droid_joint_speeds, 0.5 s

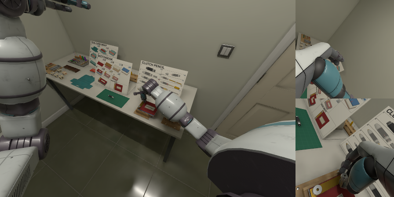R joints 28 27 -22 100 13 -78 35, 703 -243 79, 0 1 -100, 98 -17 -1, 10, tips 21 43 152, 34 72 154, 9 73 154. L joints 63 13 -18 118 26 -89 98, 716 18 692, 47 -83 -30, -86 -51 4, 119, tips 21 14 152, 30 -130 154, 6 -130 154. Torso joints 568. Base. Head -22 46. Camera 102 -31 749, 64 -26 -72, -38 -93 0

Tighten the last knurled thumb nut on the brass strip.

[0.14, -0.44, 0.05, -0.28, -0.88, -0.81, 1.18, 1.00, 0.000, -0.002, 0.001, 0.000, 0.002, 0.001, 0.000, 0.000, 0.000, 0.00, 0.00, 0.00, 0.00, 0.00, 0.00, 0.00, 0.00, 0.000, 0.000, 0.000, 0.000, 0.000, 0.000, 0.000, 0.000, 0.000, 0.000, 0.000, 0.000, 0.000, 0.00, 0.00]
